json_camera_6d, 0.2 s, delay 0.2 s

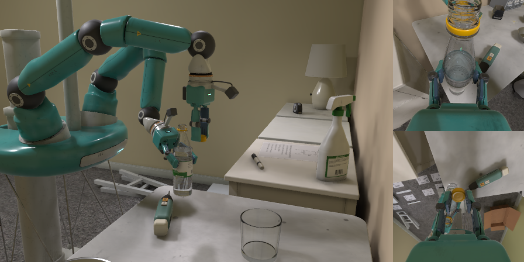R 10 8 955, -1 97 24, -50 20 -84, 31. L -36 86 1038, 53 58 -63, -81 13 -57, 54. Camera 442, 1 -97 -24
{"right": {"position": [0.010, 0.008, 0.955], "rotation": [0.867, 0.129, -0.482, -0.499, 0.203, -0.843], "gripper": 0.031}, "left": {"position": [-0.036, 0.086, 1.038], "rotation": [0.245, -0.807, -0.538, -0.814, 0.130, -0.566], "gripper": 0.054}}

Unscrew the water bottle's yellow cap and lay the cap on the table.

{"right": {"position": [0.024, 0.102, 0.957], "rotation": [0.714, 0.172, -0.678, -0.700, 0.169, -0.694], "gripper": 0.023}, "left": {"position": [-0.036, 0.087, 1.038], "rotation": [0.237, -0.807, -0.541, -0.814, 0.138, -0.564], "gripper": 0.050}}
